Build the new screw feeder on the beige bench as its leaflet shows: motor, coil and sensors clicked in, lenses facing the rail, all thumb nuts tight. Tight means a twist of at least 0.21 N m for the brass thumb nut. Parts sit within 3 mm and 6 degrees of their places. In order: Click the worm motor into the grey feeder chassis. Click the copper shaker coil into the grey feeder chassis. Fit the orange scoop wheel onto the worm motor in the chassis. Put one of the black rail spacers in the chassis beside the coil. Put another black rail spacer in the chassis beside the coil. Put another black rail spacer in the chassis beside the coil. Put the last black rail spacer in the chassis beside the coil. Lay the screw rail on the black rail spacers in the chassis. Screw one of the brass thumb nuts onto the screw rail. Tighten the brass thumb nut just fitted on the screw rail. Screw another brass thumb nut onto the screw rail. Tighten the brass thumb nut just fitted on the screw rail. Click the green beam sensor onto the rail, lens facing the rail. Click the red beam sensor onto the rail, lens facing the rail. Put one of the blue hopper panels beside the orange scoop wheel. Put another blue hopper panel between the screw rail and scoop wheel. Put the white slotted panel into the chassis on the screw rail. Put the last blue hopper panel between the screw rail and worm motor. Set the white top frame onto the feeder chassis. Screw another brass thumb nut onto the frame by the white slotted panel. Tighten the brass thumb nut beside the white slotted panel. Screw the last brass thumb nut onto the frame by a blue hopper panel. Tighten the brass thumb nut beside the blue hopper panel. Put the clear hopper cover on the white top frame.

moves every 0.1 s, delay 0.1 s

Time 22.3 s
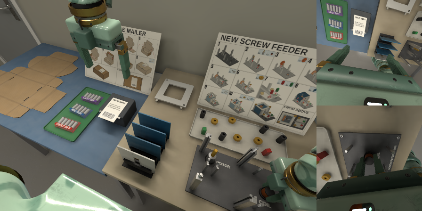C550 R583629276501600500484501401025e631546231 L469567339500600500591500458110e400519319

hold
hold
R500499499500500500500
hold
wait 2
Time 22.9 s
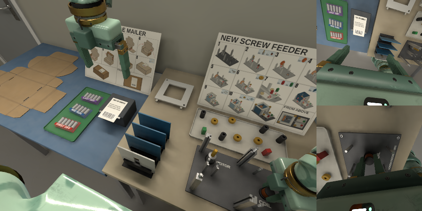C550 R583629276501600500484501401025e631546231 L469567339500600500591500458110e400519319

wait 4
R500500499500500500510
hold
hold
hold
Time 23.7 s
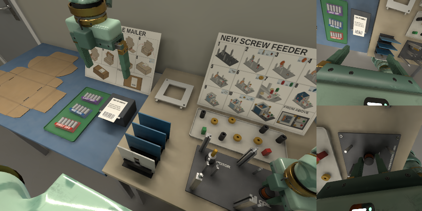C550 R583629276501600500484500401035e631546231 L469567339500600500591500458110e400519319

R500496501
R500486500
R503474500500502500500
R514463503499510500500
R527459507499520500500
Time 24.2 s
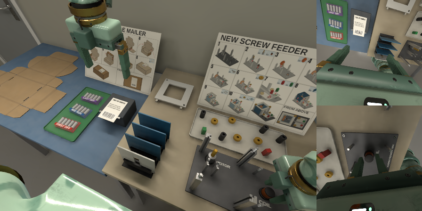C550 R584621277501600500482501402035e632541227 L469567339500600500591500458110e400519319

R542468512500531500500
R552480515500540500500
R556491515500545500500
R555498515500547500500
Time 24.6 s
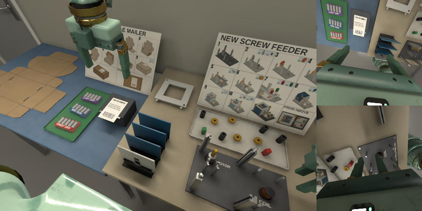C550 R602610281500600500439500421035e634538218 L469567339500600500591500458110e400519319

R553502514500548499500
R552503515500547499500
R553503515500547499500
R555503515500546499500e499501510
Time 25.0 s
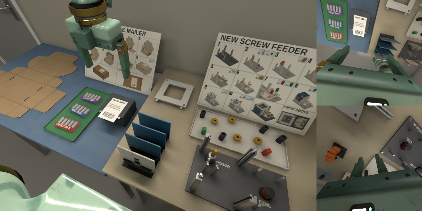C550 R621610286499600500405499469035e634540217 L469567339500600500591500458110e400519319

R556503515500542499500
R553503515500536499500
R542503512500526499500
R530502508501516498500
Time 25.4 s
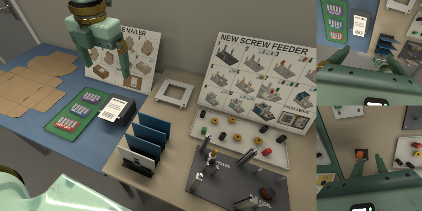C550 R646611292498600499406499533035e633541224 L469567339500600500591500458110e400518319

R516501504501508498500
hold
hold
hold
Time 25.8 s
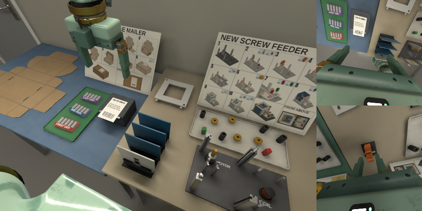C550 R652611294499600500410499543035e633541226 L469567339500600500591500458110e400518319

hold
hold
R501500500
hold
hold
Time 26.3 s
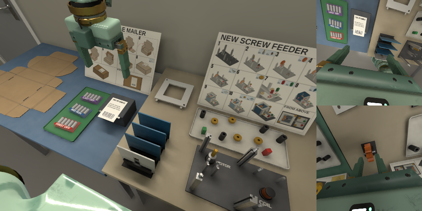C550 R652611294500600500410500543035e633541226 L469567339500600500591500458110e400518319

hold
R500502501500499500500
R500505502500498500500
R500512502500498500500
R500517501
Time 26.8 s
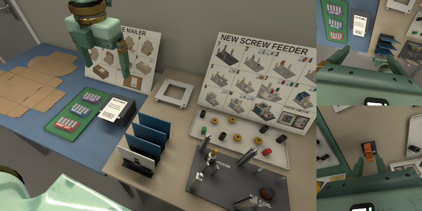C550 R652614295500600500409500541035e632542227 L469567339500600500591500458110e400518319

R499518500
R500514499
R500507499
R500502499
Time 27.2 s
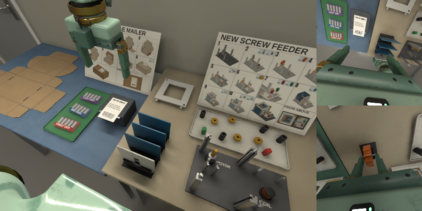C550 R652620295500600500409500541035e632545228 L469567339500600500591500458110e400518319

hold
R500500499500500500465
hold
hold
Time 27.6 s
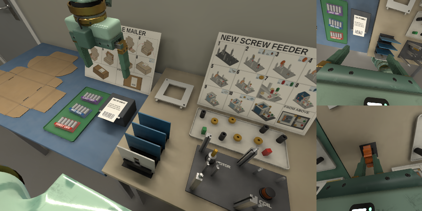C550 R652620295500600500409500541019e632545228 L469567339500600500591500458110e400518319

hold
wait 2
R500489500
R500476500
R499461500
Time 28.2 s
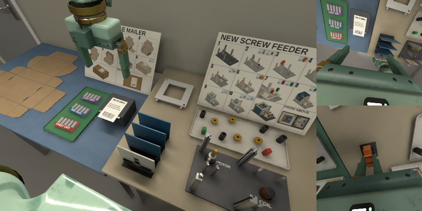C550 R652616295500600500409500541019e632543227 L469567339500600500591500458110e400518319

R496450500
R490444500
R481443499
R466450499
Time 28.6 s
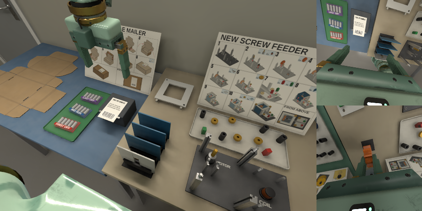C550 R648594295500600501409500541019e633534224 L469567339500600500591500458110e400518319

R454459499
R445473498
R439483498
R437490498
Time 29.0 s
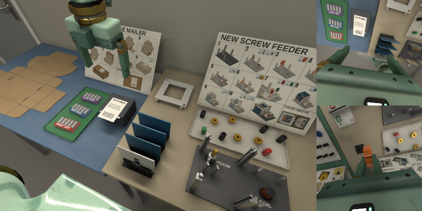C550 R627582295501600500409500541019e633529222 L469567339500600500591500458110e400518319

R436493498
R435494497e495494517
R435494497
R435494498
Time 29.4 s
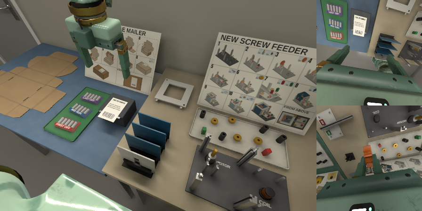C550 R601580295501600500409501541019e631528229 L469567339500600500591500458110e400519319

R436495498
R436494498
R435495497
R435497497
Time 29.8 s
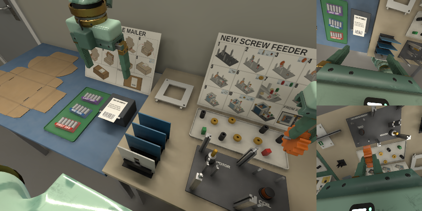C550 R578578294501600500409501541019e627527239 L469567339500600500591500458110e400519319

R436501498
R439512498
R445525497
R459538497
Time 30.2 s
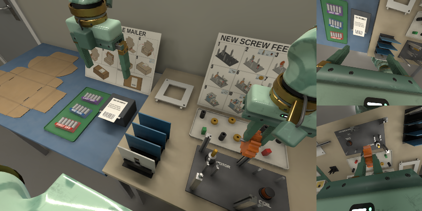C550 R551583294501600500409501541019e614530261 L469567339500600500591500458110e400519319

R473544498
R486540499
R494530499
R498516499
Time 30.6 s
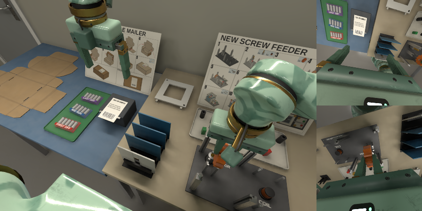C550 R543599294500600500409500541019e610540266 L469567339500600500591500458110e400519319

hold
hold
hold
R500501499
R500503499
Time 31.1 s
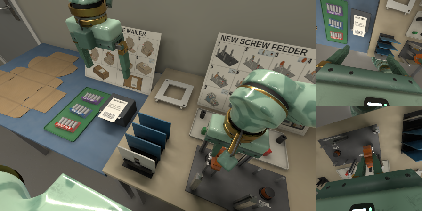C550 R543600294500600500409500541019e610541266 L469567339500600500591500458110e400519319

R499507499
R499510499
R500508499
hold
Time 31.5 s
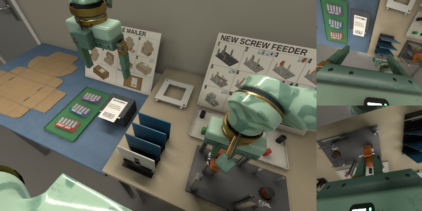C550 R543603294500600500409500541019e610543266 L469567339500600500591500458110e400519319

hold
hold
R500506500
R500514500
R500518500
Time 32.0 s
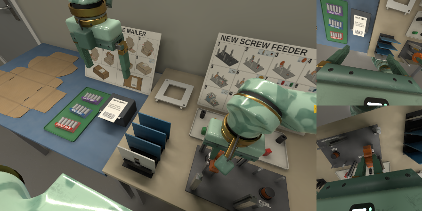C550 R543606294500600500409500541019e609545266 L469567339500600500591500458110e400519319

R500516500501500501500
R499513499
R500509499
R500504499
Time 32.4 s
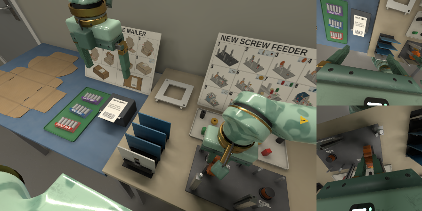C550 R543612294499600500409499541019e609549266 L469567339500600500591500458110e400519319

R500501499
hold
hold
R500499500
hold
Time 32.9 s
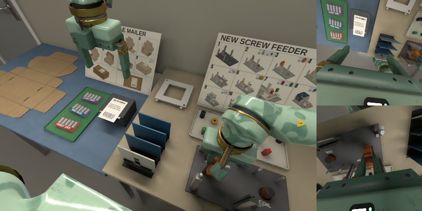C550 R543613294500600500409499541019e610549266 L469567339500600500591500458110e400519319

hold
hold
R500500499500500500511
hold
hold
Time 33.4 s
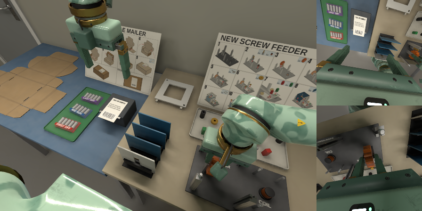C550 R543613294499600500409499541030e610549266 L469567339500600500591500458110e400519319

R500492500
R500483500
R500470503500499500500
R501459508500496499500
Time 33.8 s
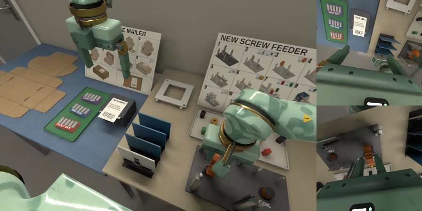C550 R543608294499600500409499541030e610547266 L469567339500600500591500458110e400519319

R502465524500488499500
R504481543500480500503
R506498556499473500500
R507508560500469500500
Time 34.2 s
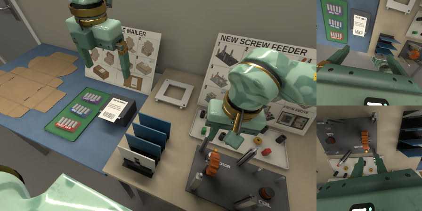C550 R545597310500600500401500515033e605536270 L469567339500600500591500458110e400519319

R507514559501467500500
R507514559501466500500
R507516559501466500500
R507519558502468500500
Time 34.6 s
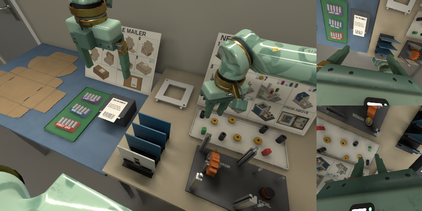C550 R548603334499600499405499468033e592537279 L469567339500600500591500458110e400519319

R505528547502474499500
R504538534502481499500
R502539519501489499500
R501532508501495500500
